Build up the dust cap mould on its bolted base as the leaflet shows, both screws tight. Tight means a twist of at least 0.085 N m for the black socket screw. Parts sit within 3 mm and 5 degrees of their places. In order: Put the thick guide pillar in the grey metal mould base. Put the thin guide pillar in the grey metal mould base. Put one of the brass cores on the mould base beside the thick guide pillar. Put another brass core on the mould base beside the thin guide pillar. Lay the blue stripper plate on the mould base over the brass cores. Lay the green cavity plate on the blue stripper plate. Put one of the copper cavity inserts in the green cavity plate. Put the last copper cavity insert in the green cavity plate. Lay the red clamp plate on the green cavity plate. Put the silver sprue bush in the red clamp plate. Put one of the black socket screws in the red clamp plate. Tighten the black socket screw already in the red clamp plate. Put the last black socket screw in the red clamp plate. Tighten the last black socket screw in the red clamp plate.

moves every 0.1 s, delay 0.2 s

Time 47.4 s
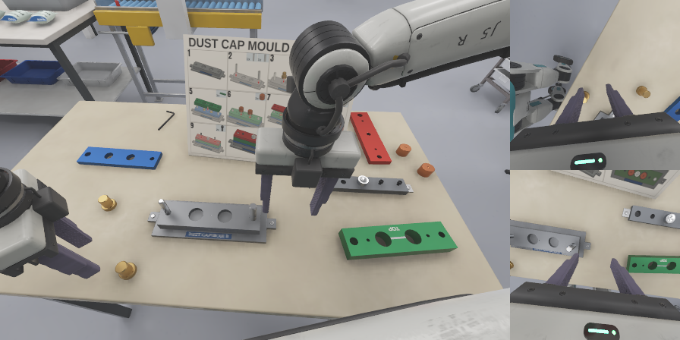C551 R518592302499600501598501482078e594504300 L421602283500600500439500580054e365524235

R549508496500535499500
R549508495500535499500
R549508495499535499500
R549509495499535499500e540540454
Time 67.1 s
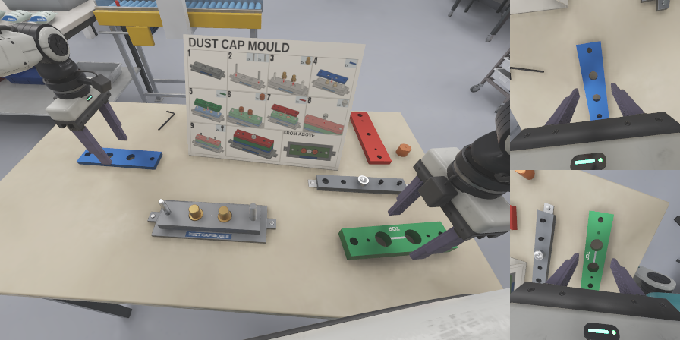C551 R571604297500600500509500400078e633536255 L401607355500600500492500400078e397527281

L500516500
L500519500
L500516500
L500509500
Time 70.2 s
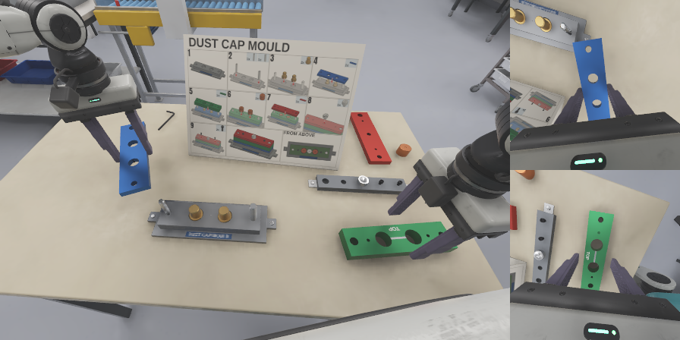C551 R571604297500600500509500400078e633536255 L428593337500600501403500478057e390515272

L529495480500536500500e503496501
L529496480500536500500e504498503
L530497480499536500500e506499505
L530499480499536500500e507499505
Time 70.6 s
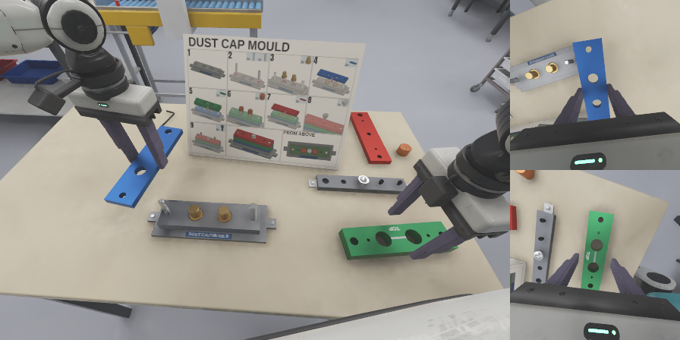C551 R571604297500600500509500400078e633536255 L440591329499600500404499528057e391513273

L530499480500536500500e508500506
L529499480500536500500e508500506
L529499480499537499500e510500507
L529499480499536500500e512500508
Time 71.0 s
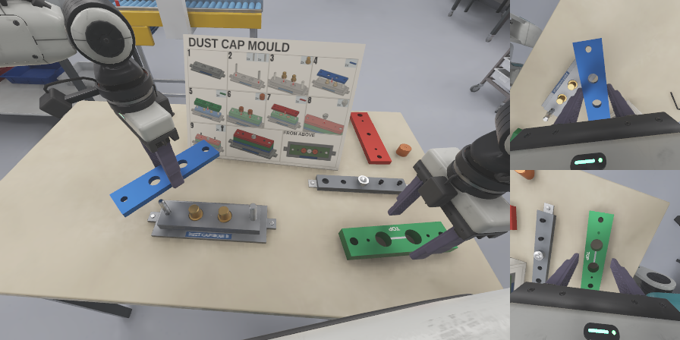C551 R571604297500600500509500400078e633536255 L455590319499600501440499580057e395513276

L529499481500534500500e514500509
L526500482500531500500e513501508
L518504487500520499500e509503506
L510509493500509499500e505504504
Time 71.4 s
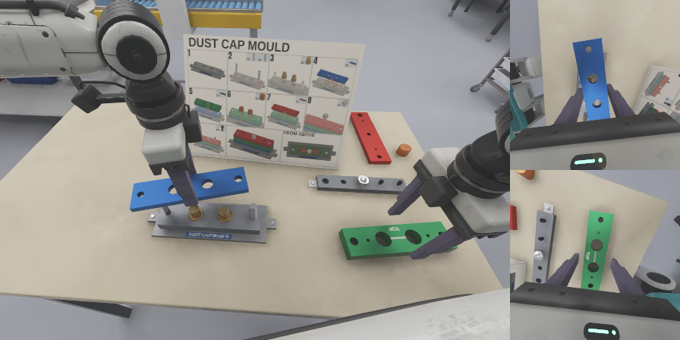C551 R571604297500600500509500400078e633536255 L468590311499600500491500600057e401513280

L504507497
hold
hold
hold
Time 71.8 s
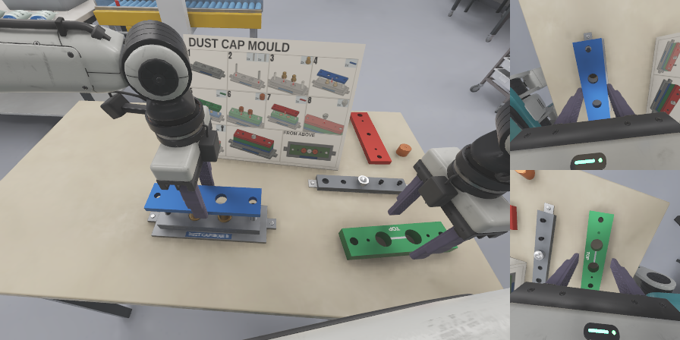C551 R571604297500600500509500400078e633536255 L472593308500600500505500600057e402515281

L500500500
L501502500
L501504500500501500500
L500504500
L500504500
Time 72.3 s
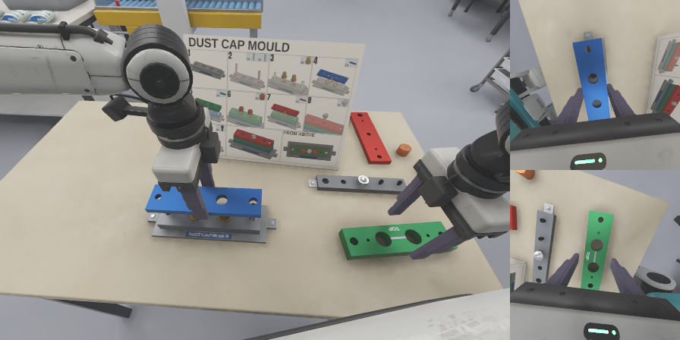C551 R571604297500600500509500400078e633536255 L472594308500600500504500600057e402515281

L500504500
L500504500
L500504500
L500504500
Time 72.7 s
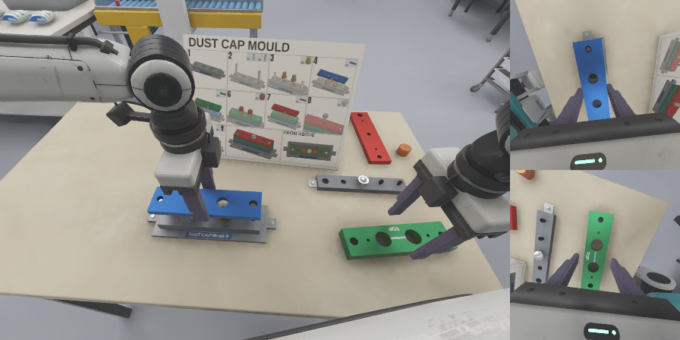C551 R571604297500600500509500400078e633536255 L472597308500600500505500600057e402517282

L500504500
L500503500
L500503500
L500504499
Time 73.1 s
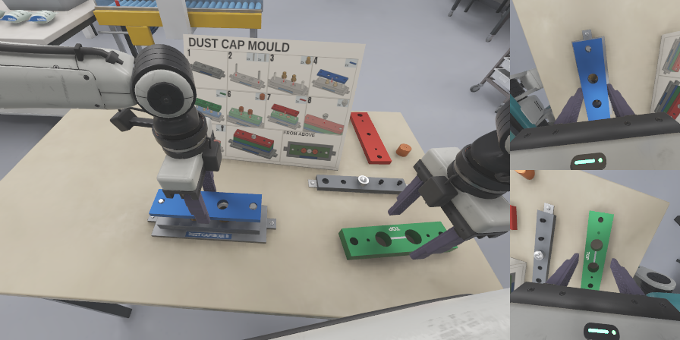C551 R571604297500600500509500400078e633536255 L472599308500600500505500600057e402518282

L500504499
L500504500
L500504500
L500504500
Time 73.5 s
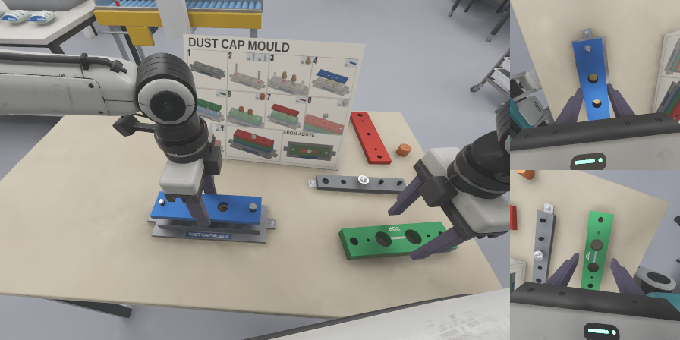C551 R571604297500600500509500400078e633536255 L472601308500600500505500600057e402519282

L500504500
L500504500
L500504500
L500504500
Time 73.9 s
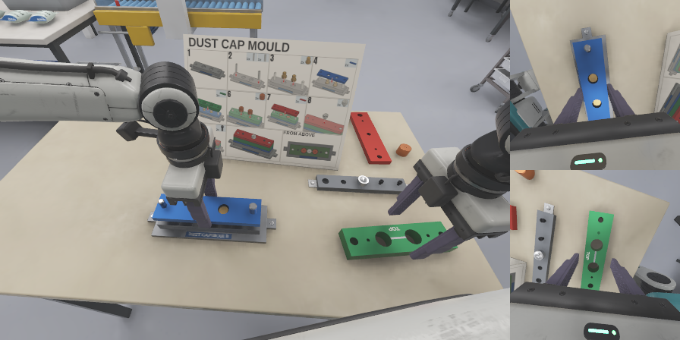C551 R571604297500600500509500400078e633536255 L472604308500600500505500600057e403520283

L500504500
L500504500
L500504500
L500503500
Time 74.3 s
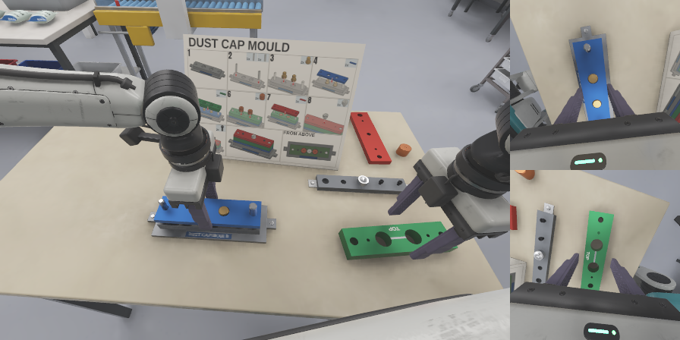C551 R571604297500600500509500400078e633536255 L472606308500600500505500600057e403522283

L500503500
hold
hold
L500501500500500500512
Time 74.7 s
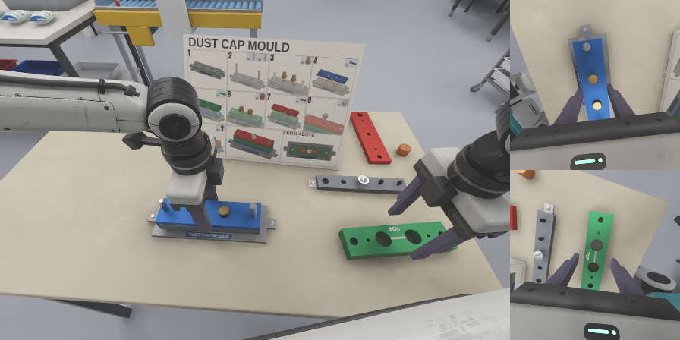C551 R571604297500600500509500400078e633536255 L472608308500600500505500600058e403523283

hold
hold
hold
hold
hold
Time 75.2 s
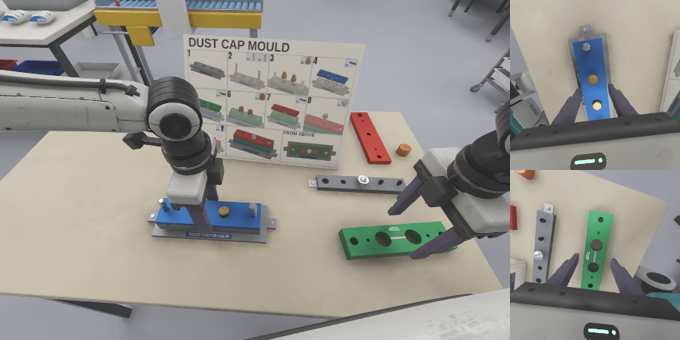C551 R571604297500600500509500400078e633536255 L472608308500600500505500600070e403523283

R500501500 L500498500
R500506500 L500490500
R500512500 L499480500e500486497
R500517500 L495472499
R500520500 L491469497
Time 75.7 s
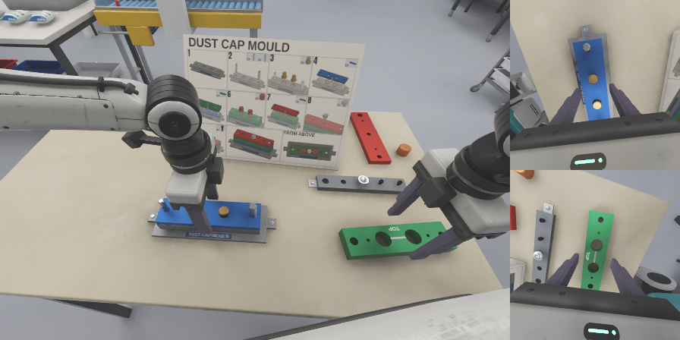C551 R571606297500600500509500400078e633536255 L472605308500600500505500600070e403520283

R500517500 L484473496
R500513500500500500460 L476481495
R500506500500500500460 L463488493
R500501500500500500460 L452493490e463498469
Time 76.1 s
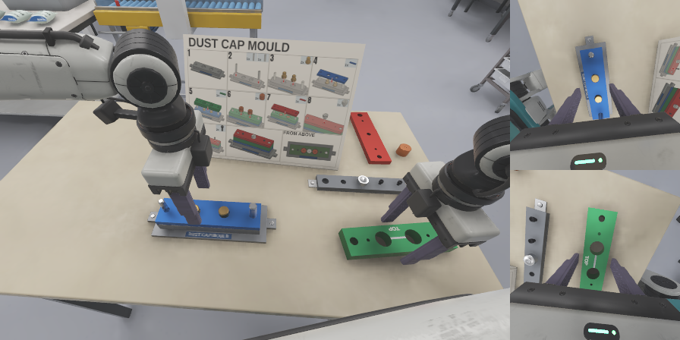C551 R571614297500600500509500400078e633536256 L466592307500600501505499600070e396515277

R500500500 L446495489
R500500500500500500460 L445496488
R500500500500500500490 L445497488
R500500500500500500490 L445496489
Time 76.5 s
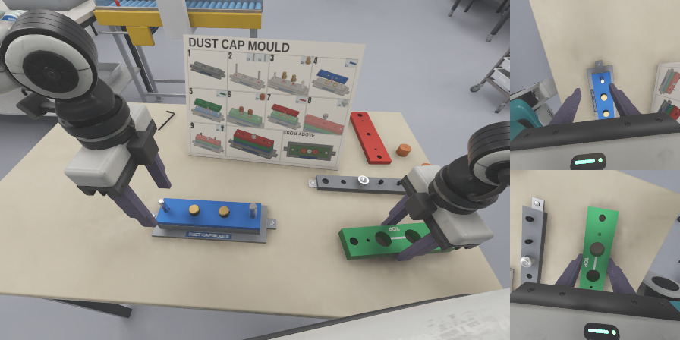C551 R571615297500600500509500400058e633536256 L445589302501600501505499600070e378516260

R500500500500500500490 L444496489e476507456
L445496489
L447496489
L451497490
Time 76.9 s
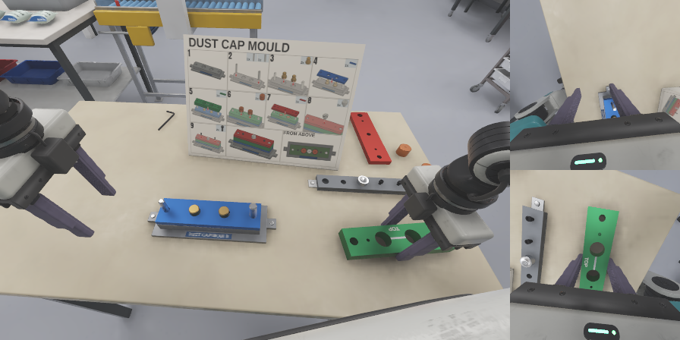C551 R571615297500600500509500400058e633536256 L420588296501600500505500600070e366521239

L462498493
L476498496
L488499498
hold
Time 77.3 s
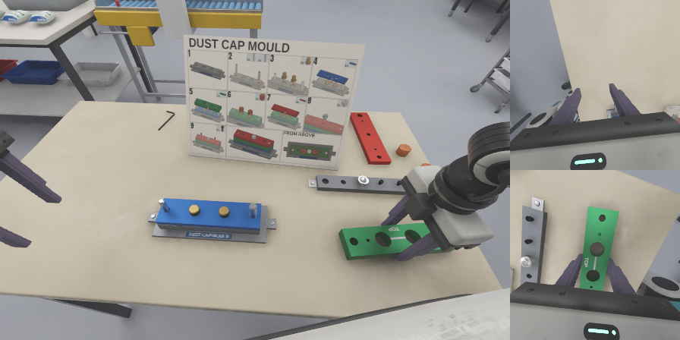C551 R571615297500600500509500400058e633536256 L401587292501600500505500600070e363525227

hold
hold
hold
R499491500500499500500
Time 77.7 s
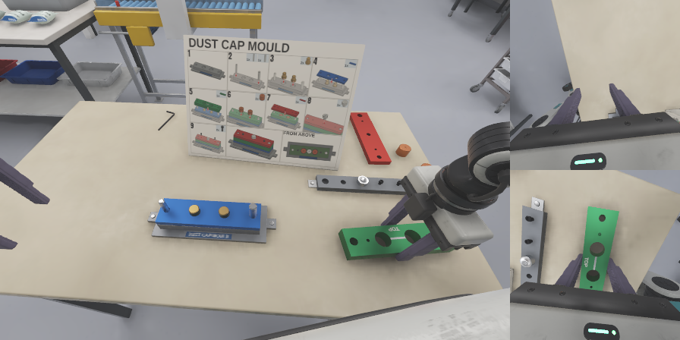C551 R571615297500600500509500400058e633536256 L399586292501600500505500600070e363525226

R497481500500497500500
R490478502501489500500
R481478503501479499500
R472479504500472499500
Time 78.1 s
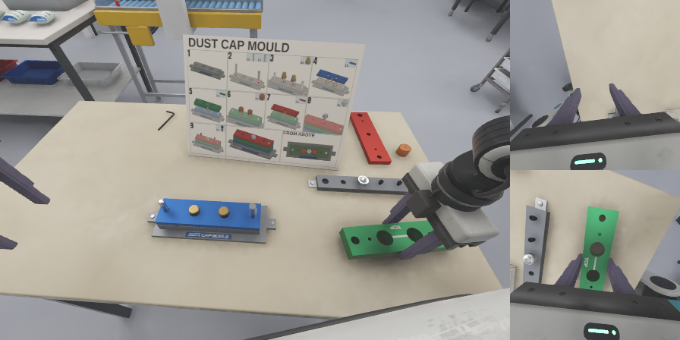C551 R569610297499600500513500401058e633535258 L399586292500600500505500600070e363525226

R465481505500468500500
R462482505500466501500
R461482504500465501500 L500500500
R460482505500464500500
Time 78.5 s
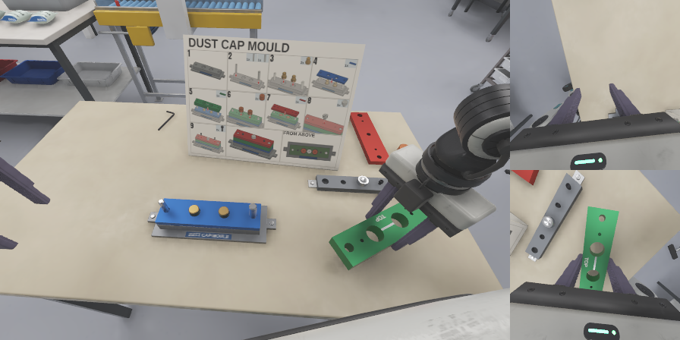C551 R556602298500600500555500417058e625525276 L399586292500600500505500600070e363525226

R460482505500464500500
R460483505500465501500
R460485506500465501500e464482528
R459487506501464501500e462484526
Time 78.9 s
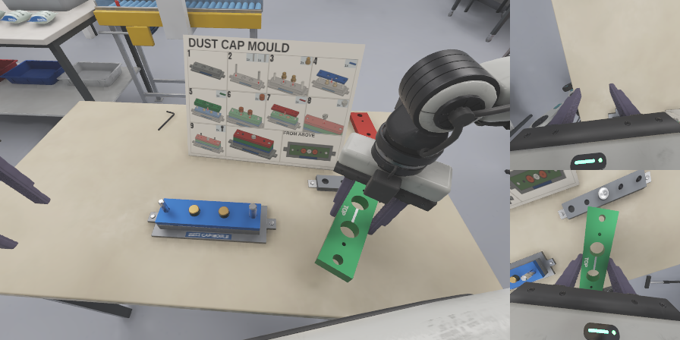C551 R541596300501600500588499453058e614518289 L399586292500600500505500600070e363525226

R458489506501464501500e460488524
R458492505500464501500
R457495505500465501500
R457497506501465501500
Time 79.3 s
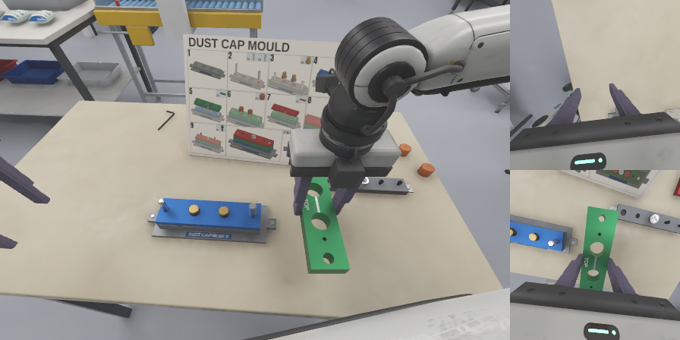C551 R522590302501600500600499508058e596511302 L399586292500600500505500600070e363525226

R457498506501464501500
R457498505500464501500
R458498505500464500500
R458497506501464501500e459502506
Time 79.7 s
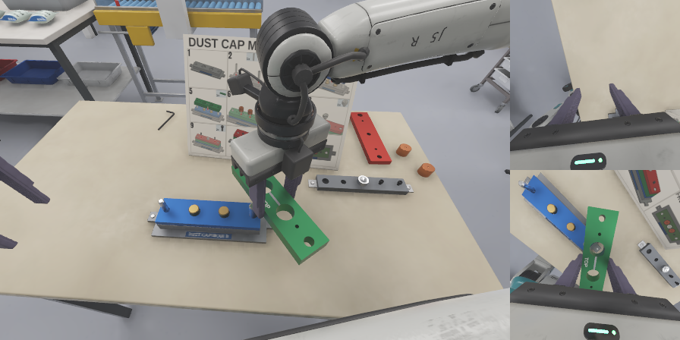C551 R500590305500600500575500566058e572513311 L399586292500600500505500600070e363525226

R458497506501465501500
R460498505500467501500
R465499505500471501500
R476503504501482501500
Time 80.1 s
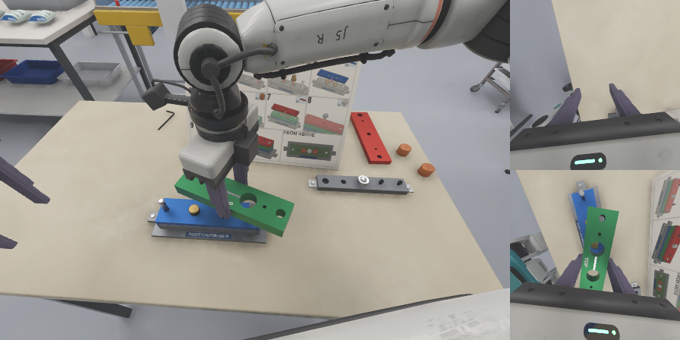C551 R481589307501600499529500596058e553515313 L399586292500600500505500600070e363525226

R487507502501492501500
R495505502
hold
hold
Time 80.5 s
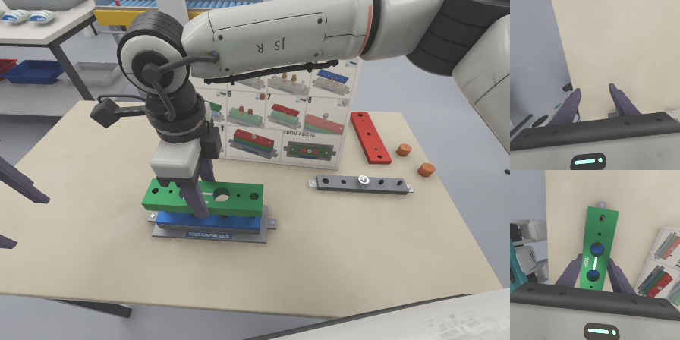C551 R472592308500600500504500600058e546518313 L399586292500600500505500600070e363525226

hold
R501499500
R501500500
R500501500
R500502500
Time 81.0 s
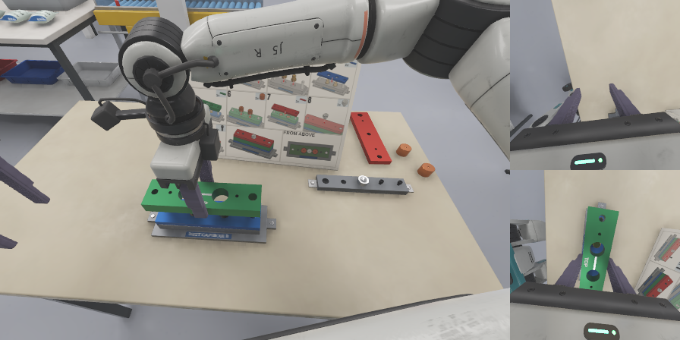C551 R472593308500600500505500600058e547518313 L399586292500600500505500600070e363525226

R500503500
R500504500
R500503500
R500503500
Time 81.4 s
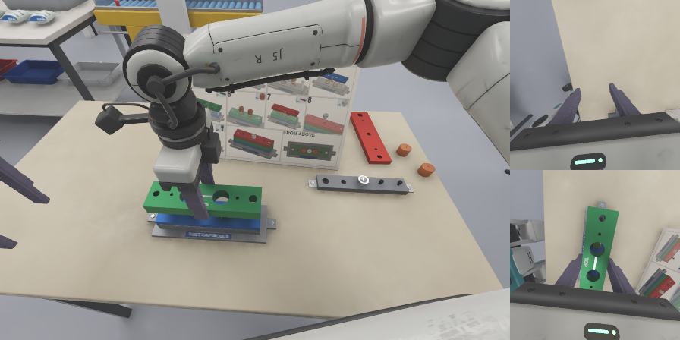C551 R472595308500600500505500600058e547519314 L399586292500600500505500600070e363525226

R500503500
R500503500
R500503500
R500503500
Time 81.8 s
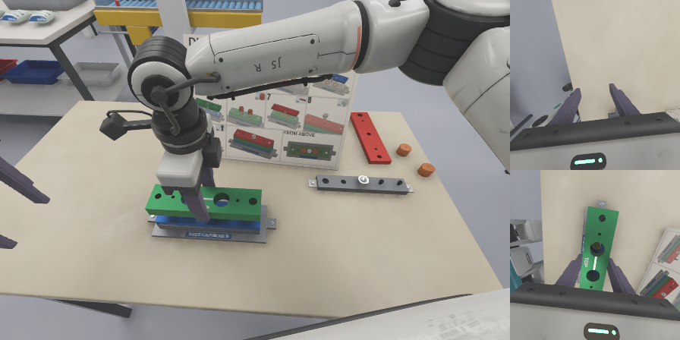C551 R472597308500600500505500600058e546520314 L399586292500600500505500600070e363525226

R500503500
R500503500
R500503500
R500503500
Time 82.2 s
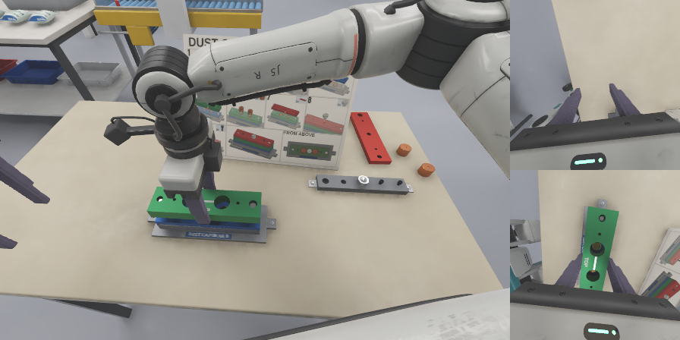C551 R472600308500600500505500600058e546522314 L399586292500600500505500600070e363525226

R500503500
R500503500
R500503500
R500503500
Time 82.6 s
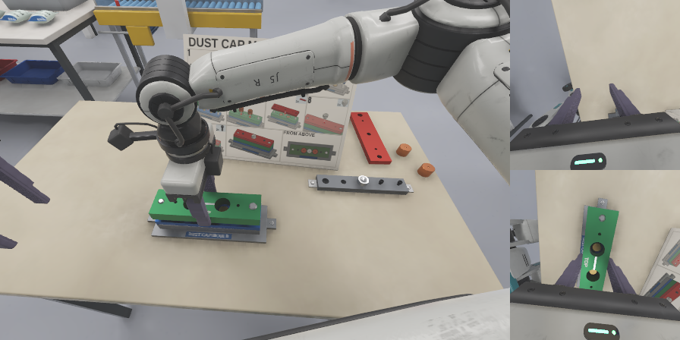C551 R472602308500600500505500600058e546523314 L399586292500600500505500600070e363525226

R500502500
hold
R500499500500500500500
hold
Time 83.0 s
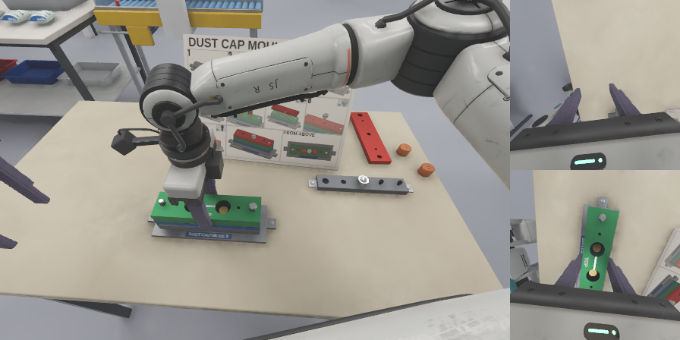C551 R472604308500600500505500600058e546524314 L399586292500600500505500600070e363525227

hold
R500501500500500500512
hold
hold
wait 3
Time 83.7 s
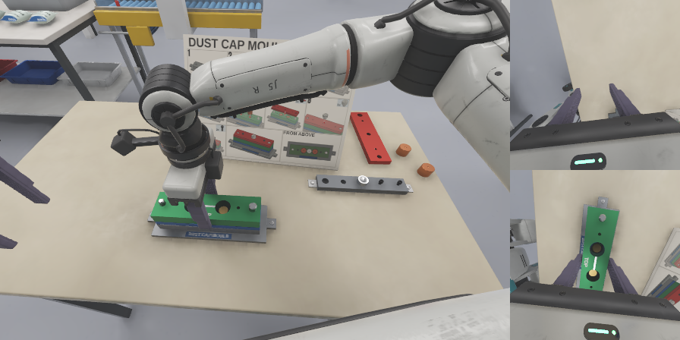C551 R472604308500600500505500600070e545524314 L399586292500600500505500600070e363525227

R501495499
R500485500
R503476501500500500486
R510473503
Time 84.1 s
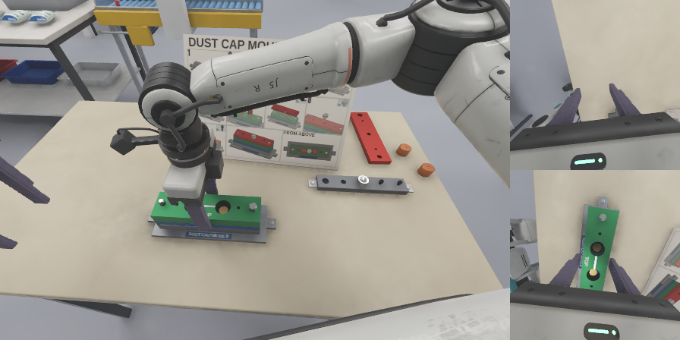C551 R472601308500600500505500600070e546522314 L399586292500600500505500600070e363525226

R518478507
R525486510
R534492513
R545497517e544498498
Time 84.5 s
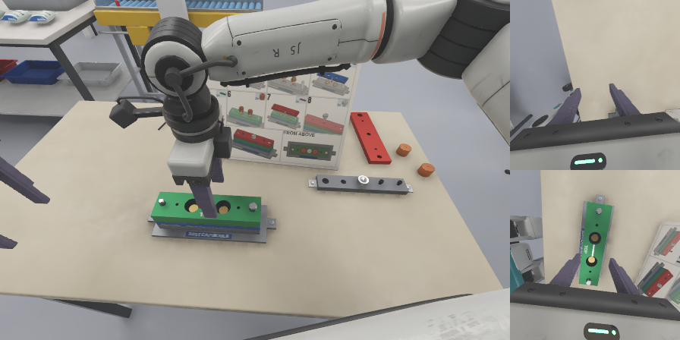C551 R479592311500600500505500600056e554518314 L399586292500600500505500600070e363525227

R553500520e551499494
R555502521e551503491
R555503520e548505488
R555504520e546506485
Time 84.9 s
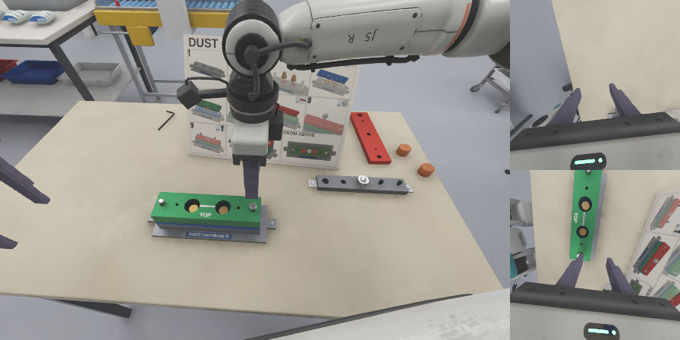C551 R498591319499600500505500600056e570517313 L399586292500600500505500600070e363525226

R554504521e544507482
R554505521e541508480
R554505521e536506479
R554506520
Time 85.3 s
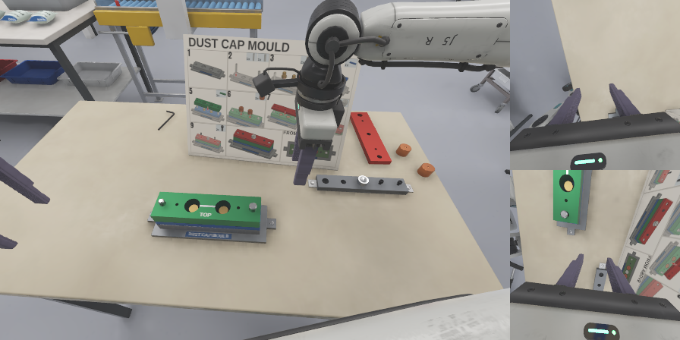C551 R526593329499600500505500600056e597521304 L399586292501600500505500600070e363525226

R554506521
R554505522
R554505523
R553506523
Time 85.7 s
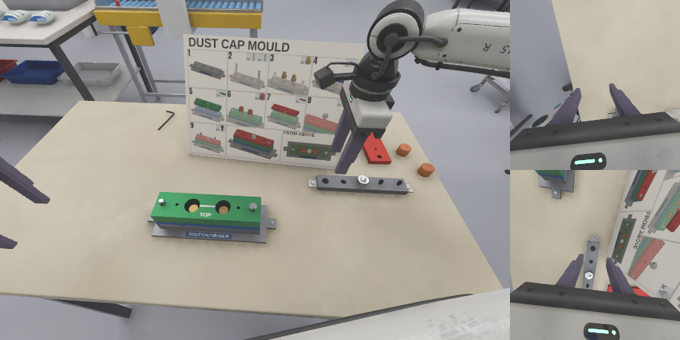C551 R550596339500600500505500600056e610525294 L399586292500600500505500600070e363525226

R553506524
R553505524e509503490
R553505524e506501493
R553505524e503500496
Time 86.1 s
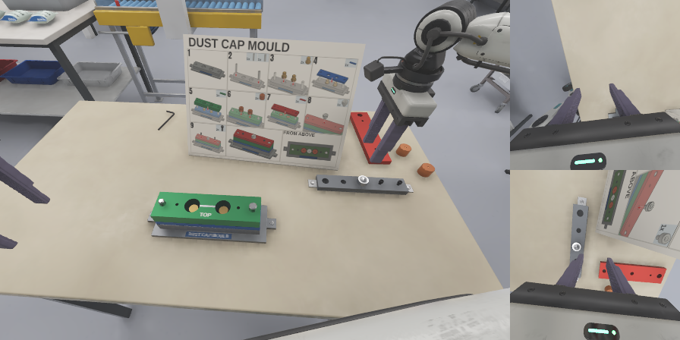C551 R574598350500600500505500600056e617528288 L399586292500600500505500600070e363525226

R551506523
R546504522
R535506517
R521511510
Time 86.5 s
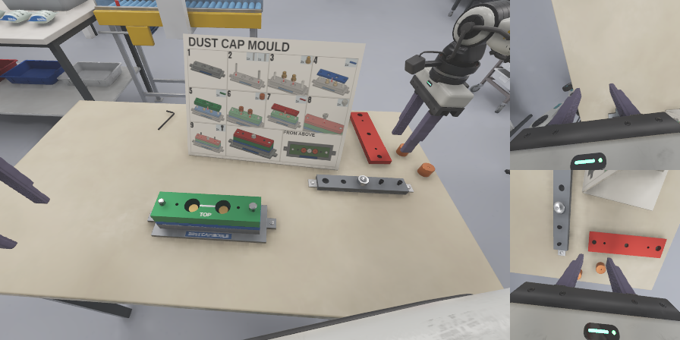C551 R596600360499600500505500600056e617528288 L399586292500600500505500600070e363525226

R509510505
R502505502
R500501501
hold
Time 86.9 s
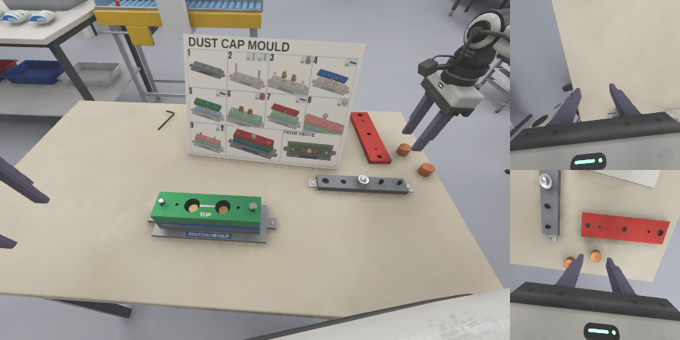C551 R602604363500600500505500600056e616530289 L399586292500600500505500600070e363525226

hold
R500506500
R500513501
R500516501
R500514501
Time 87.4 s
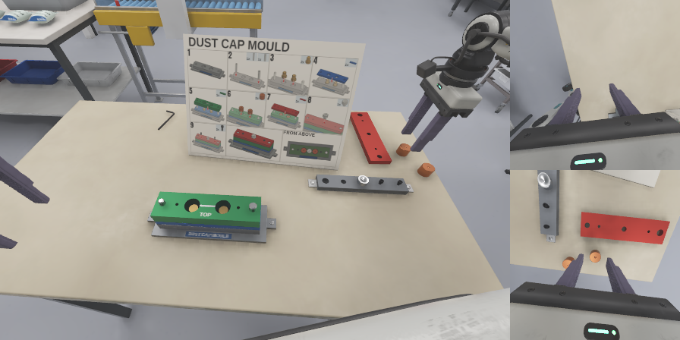C551 R602606363500600500505500600056e616531290 L399586292500600500505500600070e363525227

R500508500
hold
hold
R500499500500500500460
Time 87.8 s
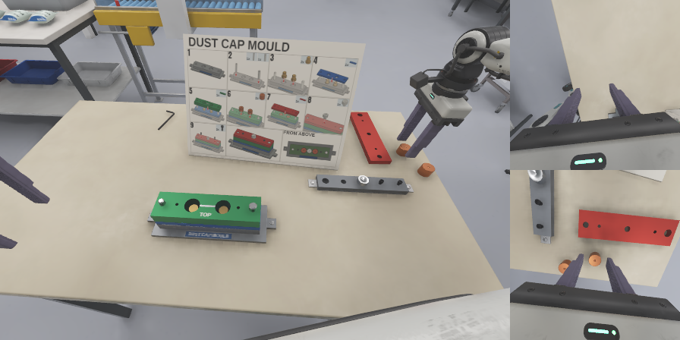C551 R602611363500600500505500600056e615532290 L399586292500600500505500600070e363525227

R500499500500500500460
R500500500500500500460
hold
R500500500500500500460
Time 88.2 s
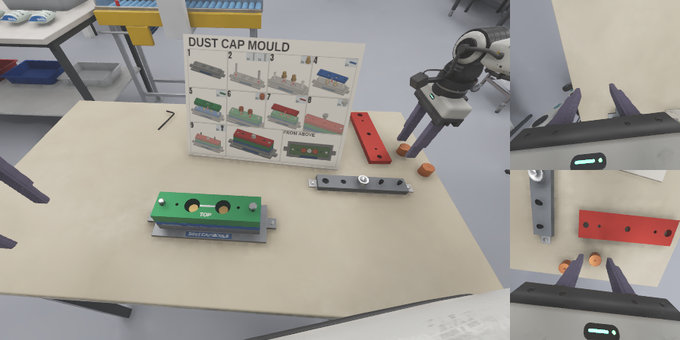C551 R602610363500600500505500600045e615532290 L399586292500600500505500600070e363525227

R500500500500500500490
R500500500500500500490
R500500500500500500490
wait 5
R500490500
R498480500
R491478497
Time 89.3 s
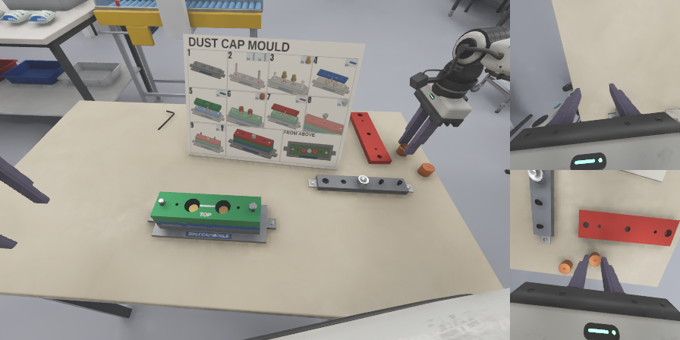C551 R602610363500600500505500600029e615532290 L399586292500600500505500600070e363525226

R482481493
R469487488
R456491483
R449492480
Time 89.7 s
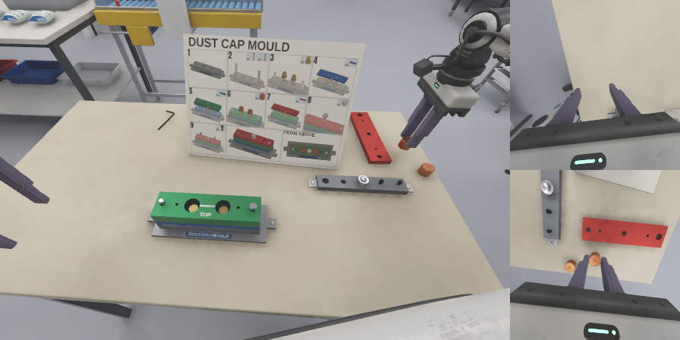C551 R597601361501600501505499600029e617529288 L399586292500600500505500600070e363525227

R447491480e495492505
R446492480
R445492479
R446492479499500501500
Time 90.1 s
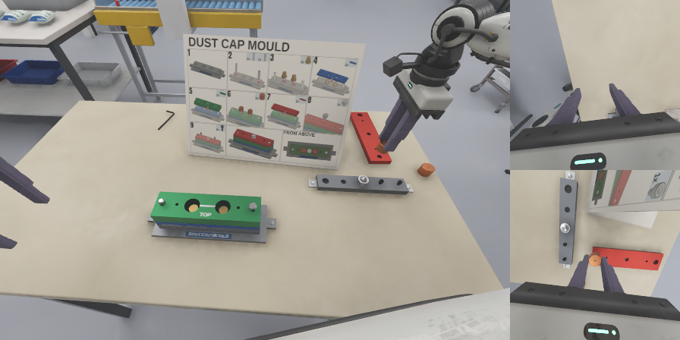C551 R574598352501600501505499600029e615526290 L399586292500600500505500600070e363525227

R446491479
R446492479e479491518
R446492479e477489518
R446492479
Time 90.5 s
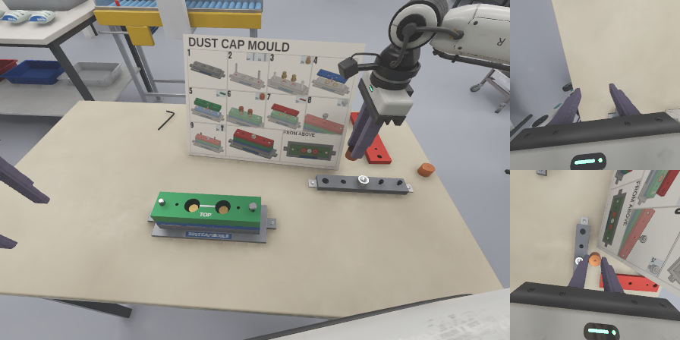C551 R550594343501600500505500600029e607524297 L399586292500600500505500600070e363525227

R446491480
R446492480
R446492479
R446492479e459489516
